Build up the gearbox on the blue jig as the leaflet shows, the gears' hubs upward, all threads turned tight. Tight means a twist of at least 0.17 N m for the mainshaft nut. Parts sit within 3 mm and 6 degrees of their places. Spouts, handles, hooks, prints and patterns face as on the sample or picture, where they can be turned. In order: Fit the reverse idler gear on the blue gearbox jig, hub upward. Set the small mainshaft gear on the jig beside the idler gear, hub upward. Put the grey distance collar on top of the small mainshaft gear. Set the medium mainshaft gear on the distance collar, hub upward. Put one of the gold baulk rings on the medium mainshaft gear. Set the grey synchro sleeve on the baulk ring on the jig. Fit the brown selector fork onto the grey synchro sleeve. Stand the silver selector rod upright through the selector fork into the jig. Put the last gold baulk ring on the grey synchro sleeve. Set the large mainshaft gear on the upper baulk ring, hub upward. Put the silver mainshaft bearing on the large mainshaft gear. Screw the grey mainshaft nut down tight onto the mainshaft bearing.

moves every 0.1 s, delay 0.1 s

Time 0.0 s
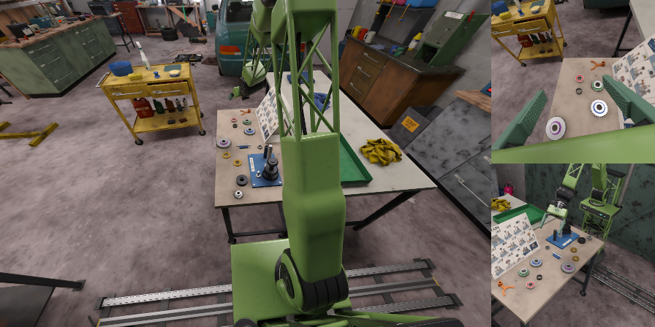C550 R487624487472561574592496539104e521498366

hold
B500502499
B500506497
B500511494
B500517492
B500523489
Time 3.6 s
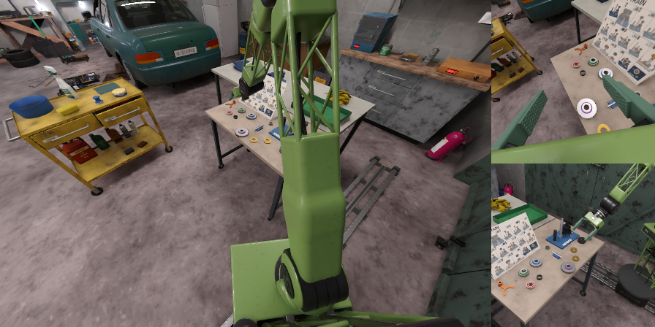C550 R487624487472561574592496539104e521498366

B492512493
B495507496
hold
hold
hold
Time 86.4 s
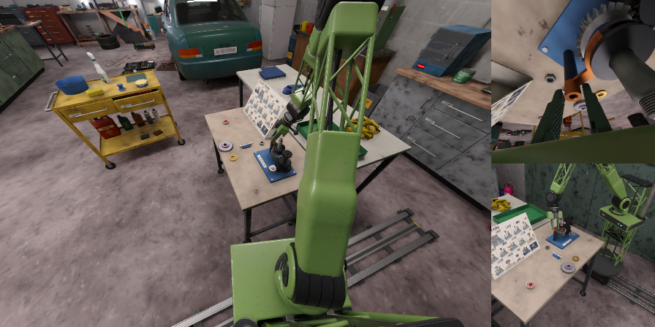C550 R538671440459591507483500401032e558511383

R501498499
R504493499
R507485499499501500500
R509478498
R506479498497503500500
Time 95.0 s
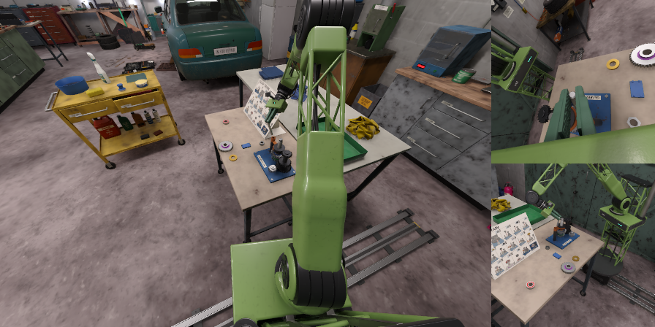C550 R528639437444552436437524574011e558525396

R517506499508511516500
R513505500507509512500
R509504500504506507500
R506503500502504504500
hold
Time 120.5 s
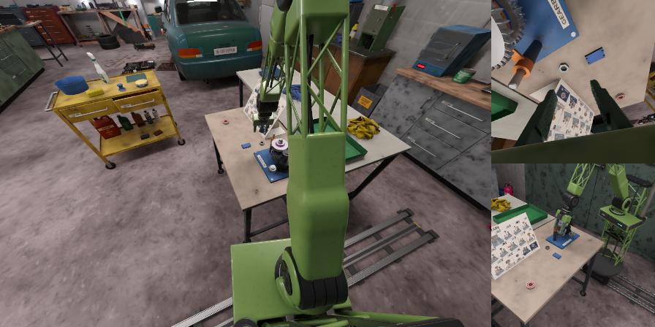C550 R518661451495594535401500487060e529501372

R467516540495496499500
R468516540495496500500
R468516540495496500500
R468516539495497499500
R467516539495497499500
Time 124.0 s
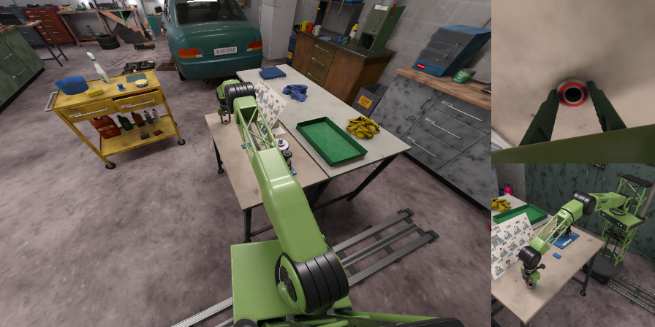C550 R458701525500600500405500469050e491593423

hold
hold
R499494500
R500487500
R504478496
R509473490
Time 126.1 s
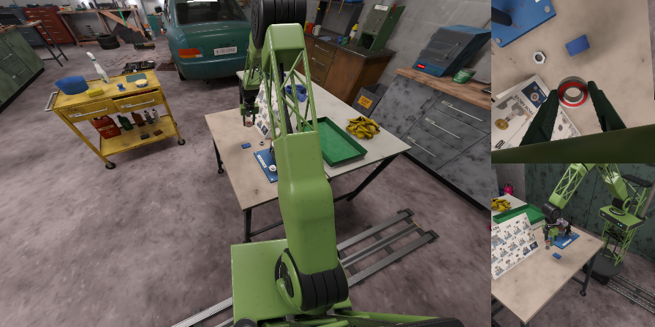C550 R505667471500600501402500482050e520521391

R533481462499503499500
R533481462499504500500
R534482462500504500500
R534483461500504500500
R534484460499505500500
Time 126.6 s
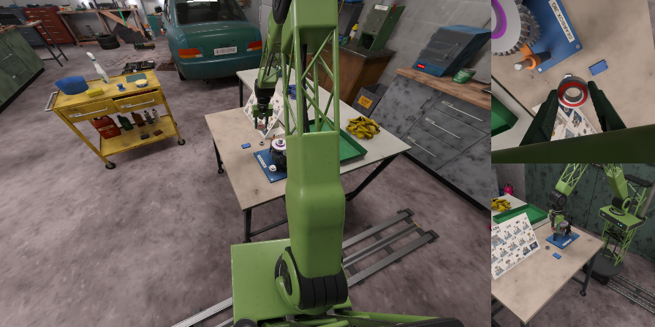C550 R525656448500600501401500489050e533502373

R534487461499506500500
R534491461500505500500
R532496463500505499500
R528499468499505499500
R520501477499504500500
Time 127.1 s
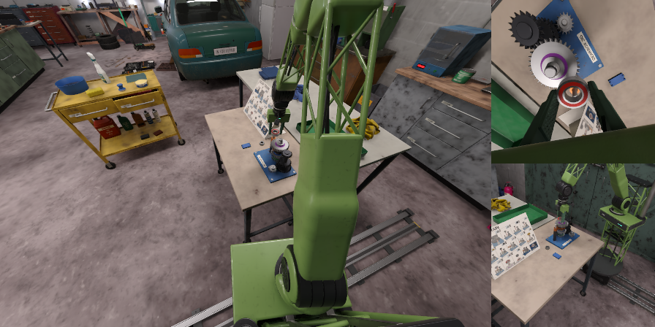C550 R543652427500600501400500499050e544492361

R512500486
R505500494
hold
R500500500
hold
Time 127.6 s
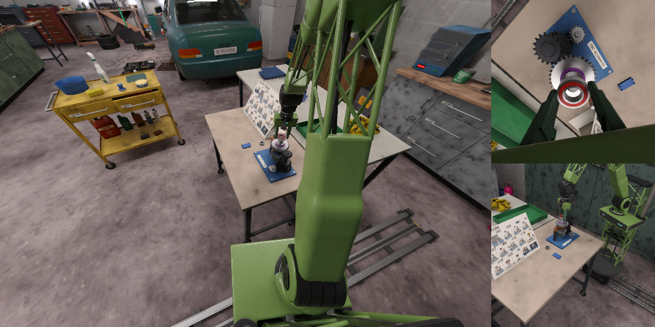C550 R547652422500600500400500502050e546491360

R500500500
R500503500
R500506500500501500500
R500508500
R500508500
R500509500
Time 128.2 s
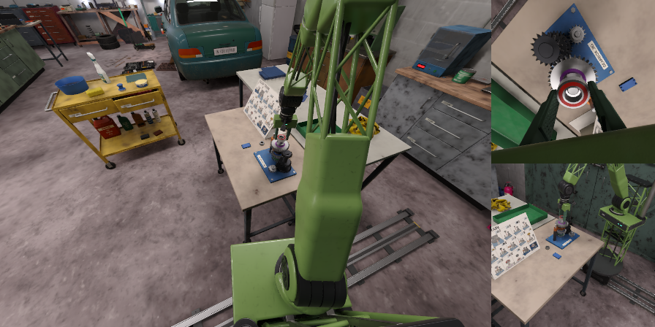C550 R547655422500600500400500503050e546493362

R500509500
R500510500
R500509500
R500512499
R500516499
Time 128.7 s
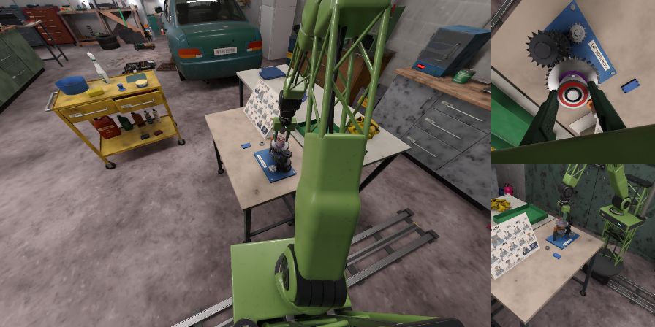C550 R547658422500600500400500503050e546495365

R500518500
R500521500
R500523500
R500520500
R500518500
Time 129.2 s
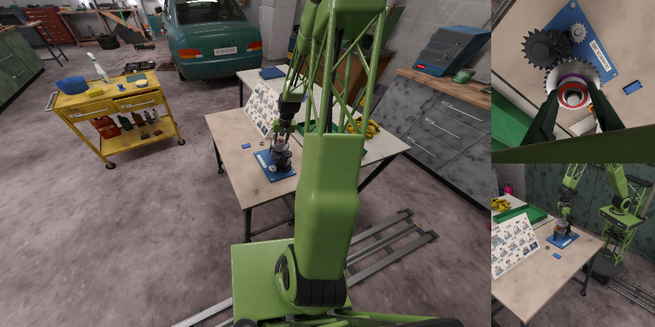C550 R547662422500600501400500503049e546497368

hold
R500515500
R500511500
R500506500
R500500500
R500496500
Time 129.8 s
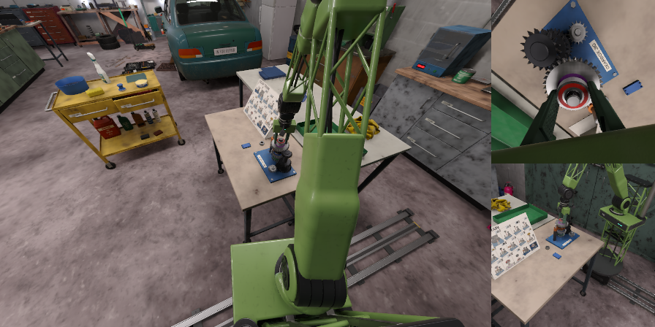C550 R547661422500600501400500503049e546496367

R500494500
R500493500
hold
hold
R500499499
hold
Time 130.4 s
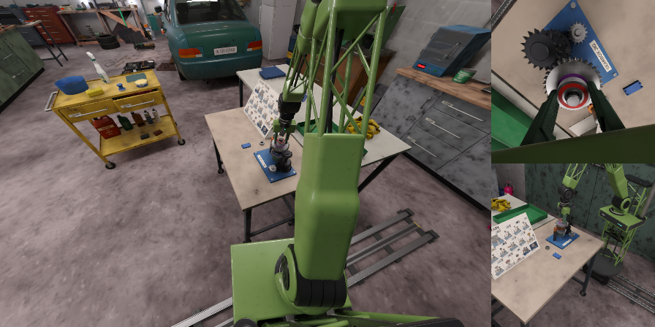C550 R547662422500600500400500503049e546496367

R500499500
hold
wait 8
R500500500500500500510
R500500500500500500509
hold
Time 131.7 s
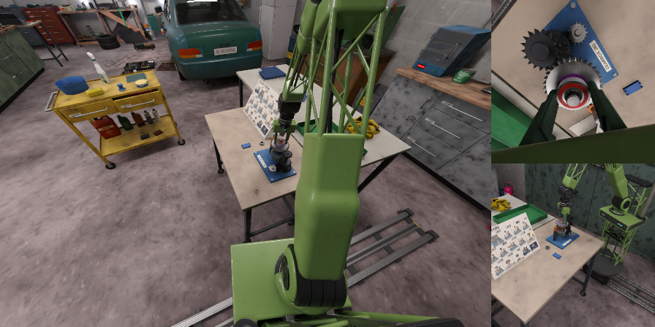C550 R547662422500600500400500503056e546496367

hold
R500499500
R500492500
R500483500
R499475502500499500500
R496472507500498500481
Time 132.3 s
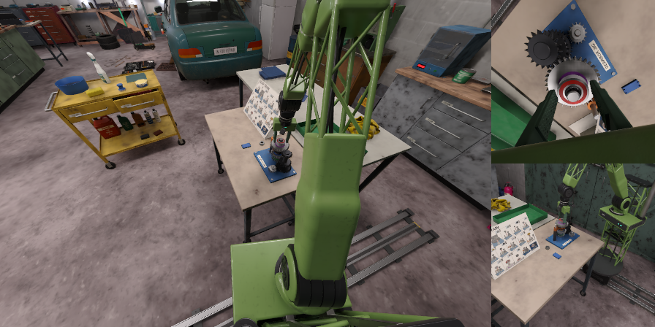C550 R547656422500600500400500503058e546493362

R491478516500496500500
R487488525500493500500
R483503536499490500500
R480513541500488500500
R479524541500487500500
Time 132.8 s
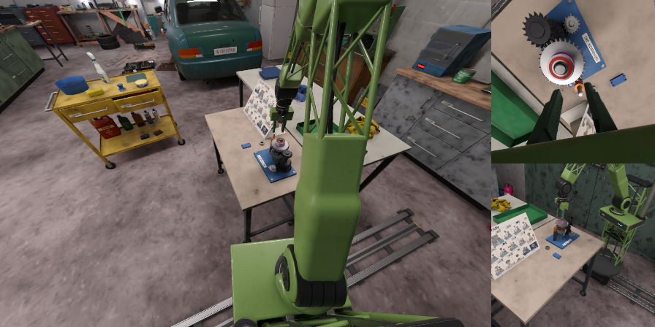C550 R541650435500600500401500490039e541496367

R481532537500487500500
R484540532501488500500
R486544527501488500500
R488546524501489500500
R489548523500490500500
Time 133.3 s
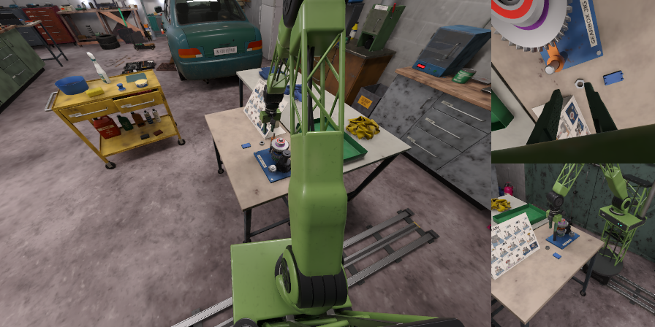C550 R532667451500600500405500469039e536511384

R489544521500491500500
R490539518501492500500
R493528512501494500500
R496517508501496500500
R499508504
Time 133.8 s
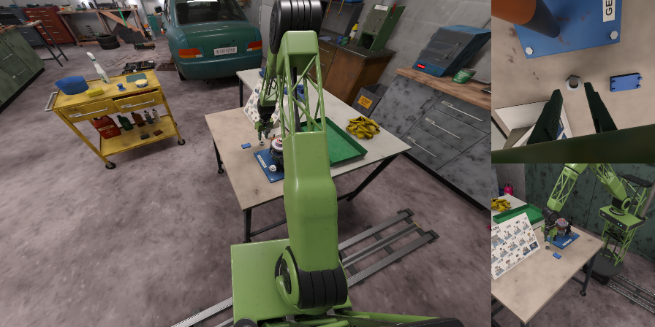C550 R527690462500600500411500454039e532530400

hold
hold
hold
R500503500
R500507500
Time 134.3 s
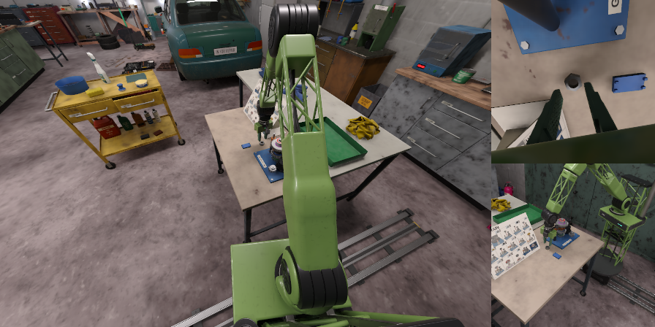C550 R526691462500600500412501453039e532530401

R500514500500499501500
R500518500
R500518500
R499514500
R500510500
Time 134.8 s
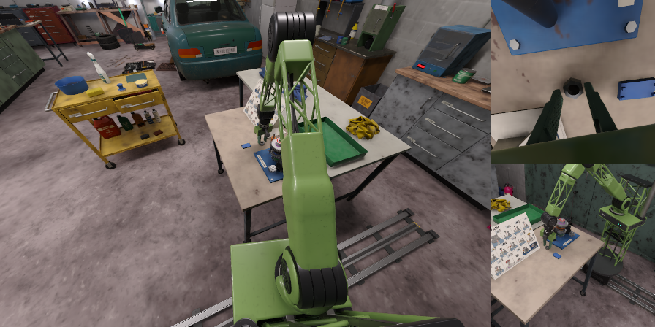C550 R526699462500600500412500452039e532536405

R500507500
R500504500
hold
R500500500500500500480
hold
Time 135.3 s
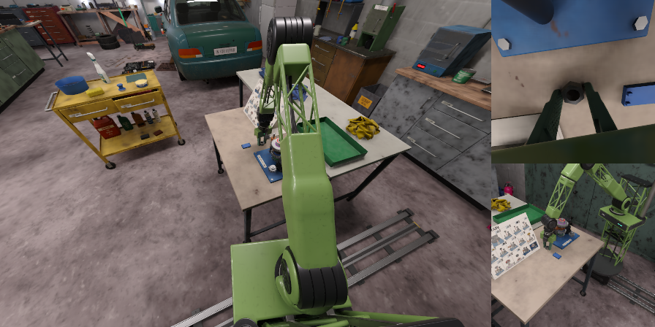C550 R526702462500600500412500452039e531538406

hold
hold
hold
hold
hold
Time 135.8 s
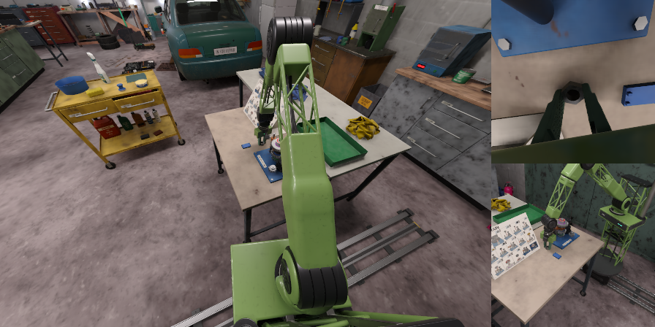C550 R526702462500600500412500452031e531538406

hold
R500494500
R500486500
R501474499
R501464498
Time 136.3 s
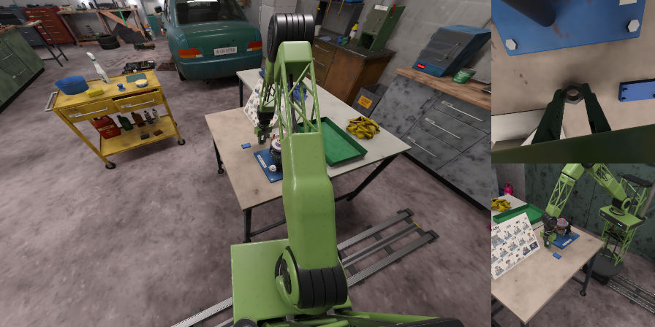C550 R526696462500600500412500452031e532533403

R502454495
R504449491499501500500
R507448488
R508450485500501500500
R509452481500501500500
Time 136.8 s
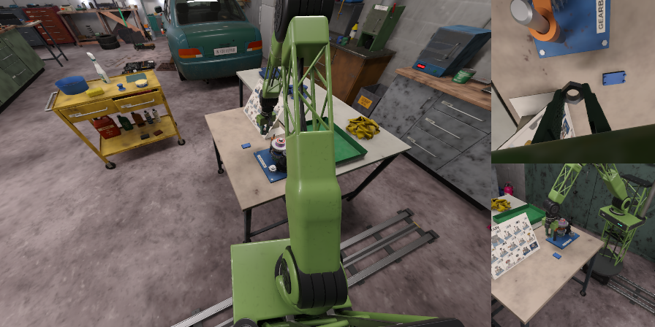C550 R529672458499600500412500453031e534518391

R511455477500502499500
R516462470499502499500
R519472462499503500500
R523484457500504500500
R523495455500504500500
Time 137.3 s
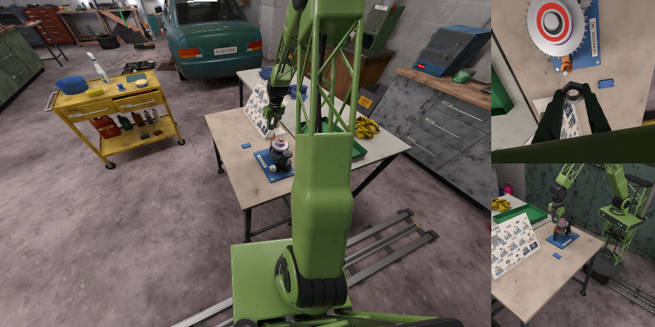C550 R538652440500600501409500458031e540497368

R521501458499503500500
R519503463499503500500
R514503473
R509502484500502500500
R503500493
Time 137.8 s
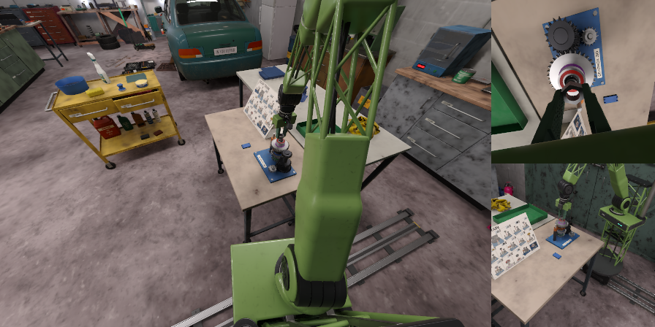C550 R547653422500600500407500462031e546492360

hold
R500500500
hold
hold
R500503501
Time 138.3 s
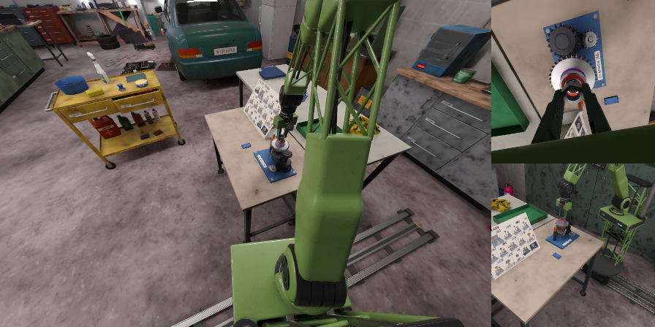C550 R547653422500600500407500463031e546492360

R500506501
R500506501
R500505500
R500504500
R500504500
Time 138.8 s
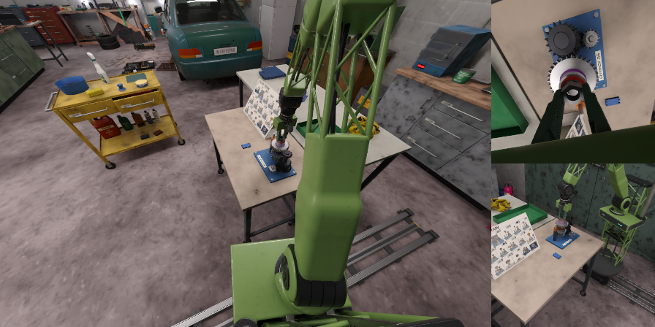C550 R547656422500600500407500463031e546493362

R500502500500501500500
R500502501500506500500
R500502501500520500500
R500502501500534500500
R500502501500540500500
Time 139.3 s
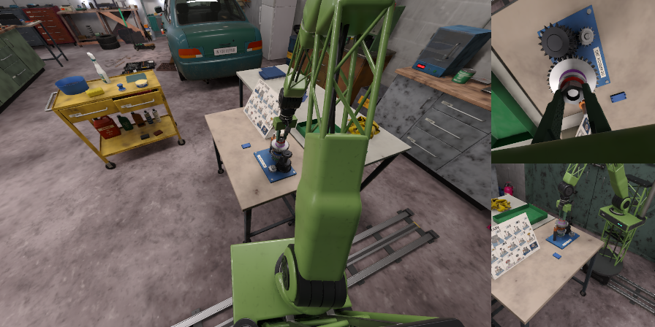C550 R547656422500600500401500489031e546493363

R501502501500541500500
R501502500500541500500
R500502500500542500500
R500502500500542500500
R500502500500541501500
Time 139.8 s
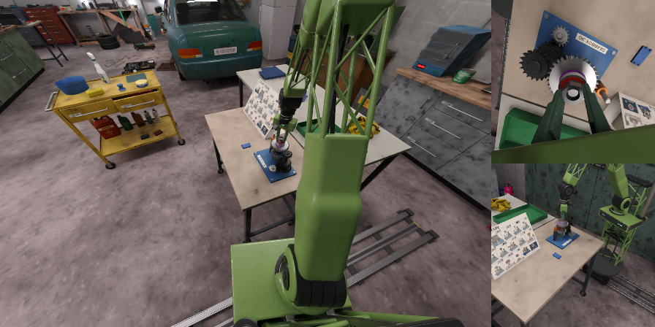C550 R547656422500600500417500555031e546493363

R500502500500541501500
R500502500500542501500
R500502500500542501500
R500502500500542501500
R500502500500542501500
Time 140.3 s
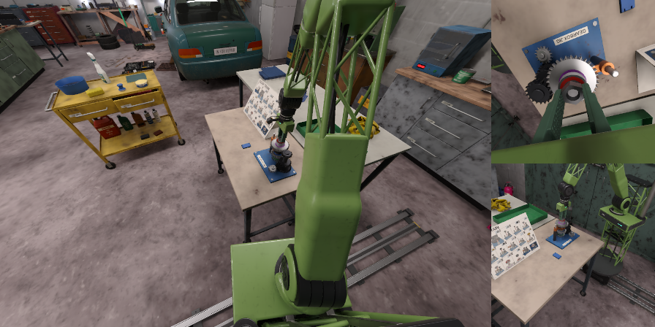C550 R547656422500600500478500598031e546493363

R500502500500541501500
R500502500500541501500
R500502500500542501500
R500502500501542501500
R500502500501541501500
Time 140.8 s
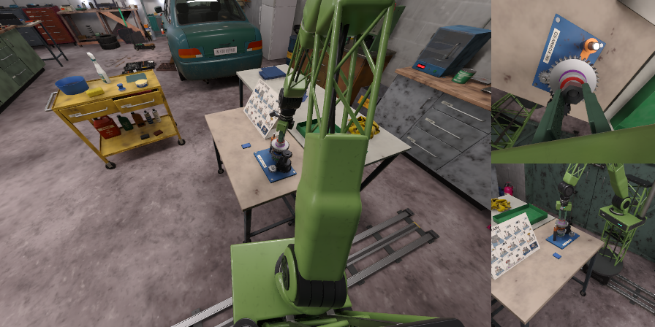C550 R547656422500600500559500581031e546493363

R500502500501541501500
R500502500501542501500
R500502500501537501500
R500502500501521500500
R500502500501507500500
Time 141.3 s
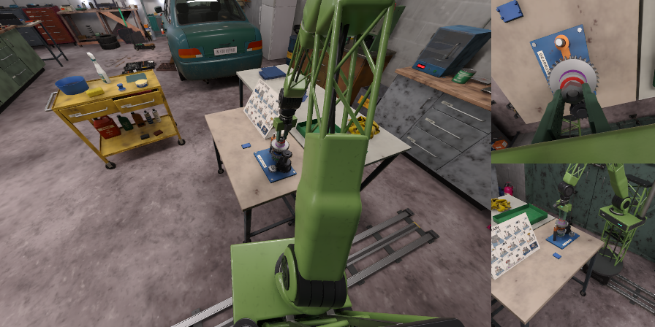C550 R547656422500600500595500531031e546493363

hold
hold
R500500500500500500500
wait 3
R500500500500500500511
hold
hold
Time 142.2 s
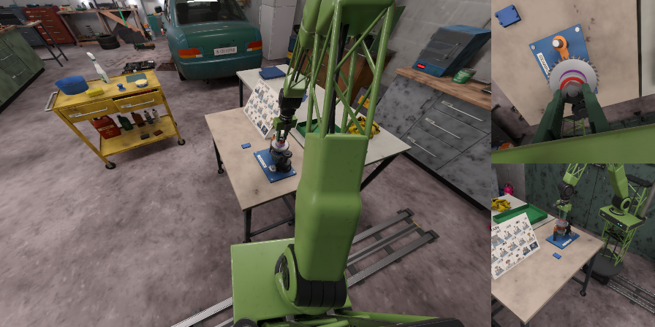C550 R547656422500600500596500529034e546493363

hold
R500500500500499500500
R500500501501493500500
R500499501501484500500
R500499500500472500500
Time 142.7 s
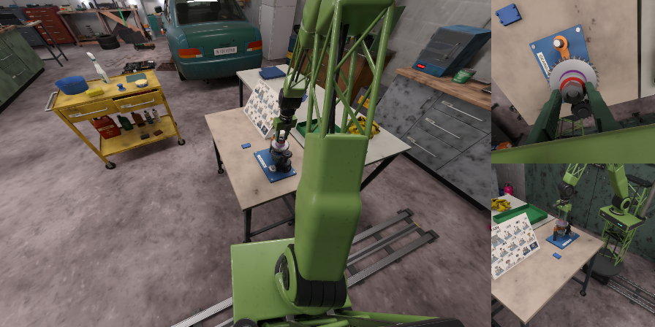C550 R547656422500600501593500536042e546493362

R500500500500463500500
R500500500500460500500
R500500500500459500500
R500500500500459500500
R500500500500459500500
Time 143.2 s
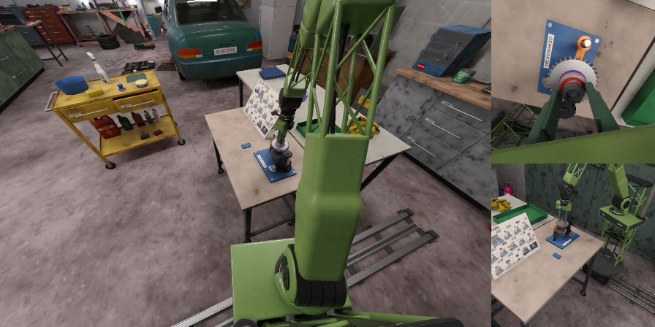C550 R547656422500600501548500588042e546493362

R500500500500458500500
R500500500500458500500
R500500500500459500500
R500500500500459500500
R500500500500459500500
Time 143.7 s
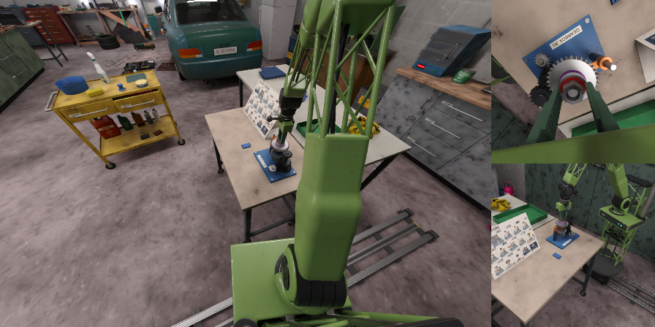C550 R547656422499600500480500598042e546493362

R500500500500459499500
R500500500500458499500
R500500500500458500500
R500500500500459500500
R500500500500459500500
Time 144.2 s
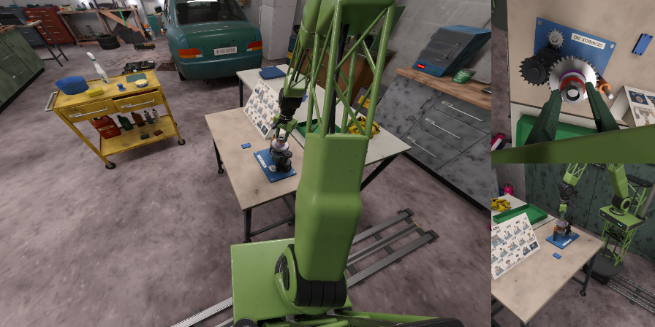C550 R547656422500600500413500549042e546493362

R500500500500459500500
R500500500500459500500
R500500500500459500500
R500500500500458500500
R500500500500458500500
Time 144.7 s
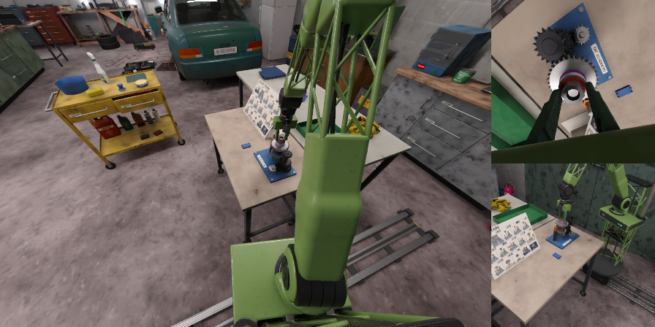C550 R547656422500600500402500482042e546493362

R500500500500459500500
R500500500500459500500
R500500500501459500500
R500500500501459500500
R500500500500458499500
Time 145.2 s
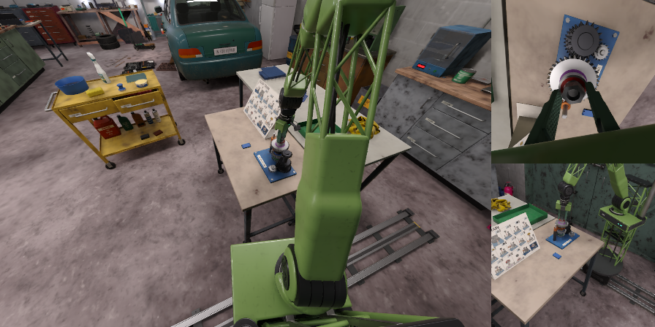C550 R547656422499600500443500418042e546493362

R500500500500458499500
R500500500500459500500
R500500500500459500500
R500500500500459500500
R500500500500459500500
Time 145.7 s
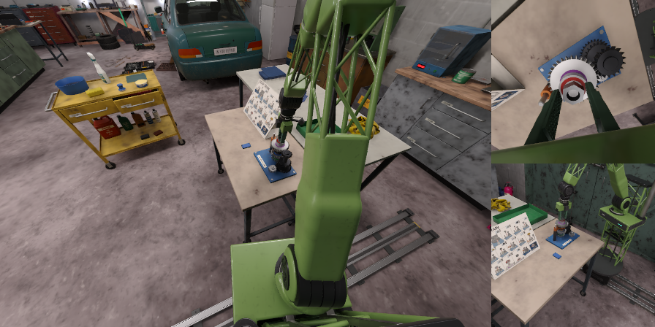C550 R547656422500600500517500401042e546493362

R500500500500459500500
R500500500500466500500
R500500500500480500500
R500500500500491500500
hold
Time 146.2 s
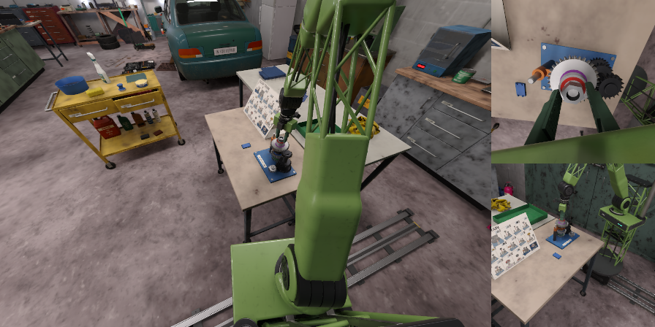C550 R547656422500600500573500432042e546493362

R500500500
hold
hold
R500500500500500500485
hold
hold
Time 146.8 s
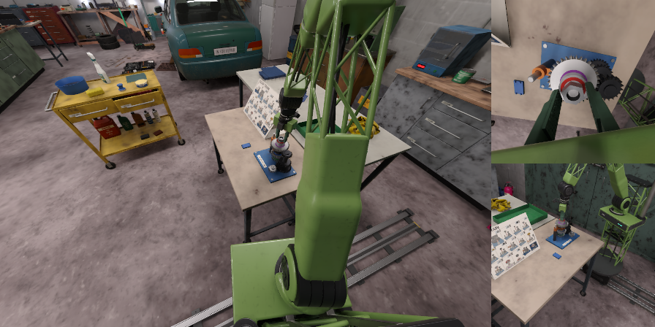C550 R547656422500600500574500433039e546493362

hold
hold
hold
R500500500500510500495
R500500500500526500500
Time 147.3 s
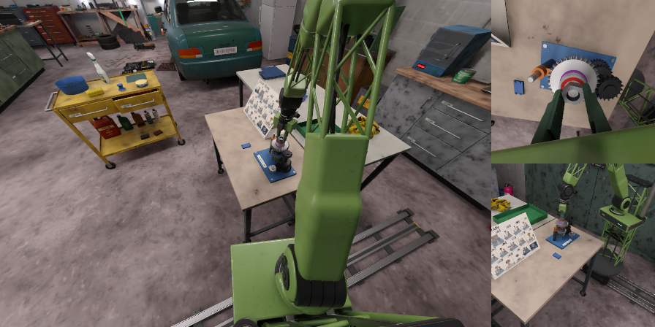C550 R547656422500600500570500429031e546493363

R500500500500537500500
R500500500500540500500
R500500500500541500500
R500500500500541500500
R500500500500541500500
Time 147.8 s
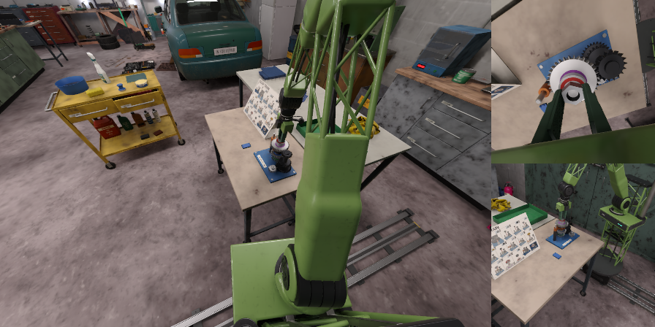C550 R547656422500600500512500401031e546493362

R500500500500541500500
R500500500500541500500
R499500501500541500500
R500500501500541500500
R500500501500541501500
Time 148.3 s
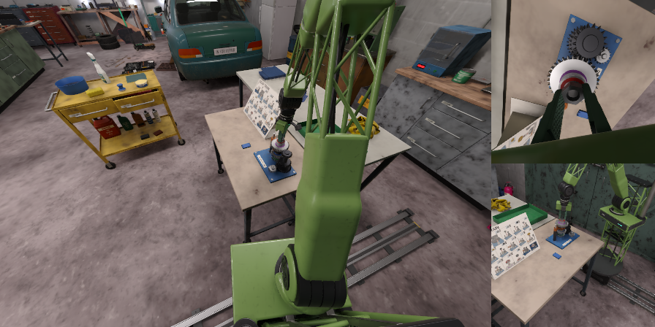C550 R547656422500600500433500425031e546493363

R500500501500541501500
R500500501500541500500
R500500501500541500500
R500500501500541501500
R500500501500541501500
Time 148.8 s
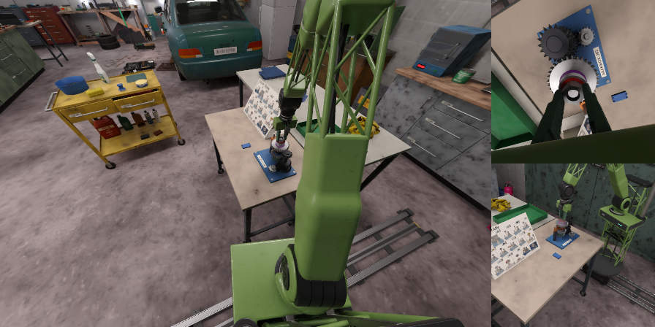C550 R547656422500600500401500485031e546493363

R500500501500541501500
R500500501500541501500
R500500501500541501500
R500500501500541501500
R500500501500541501500
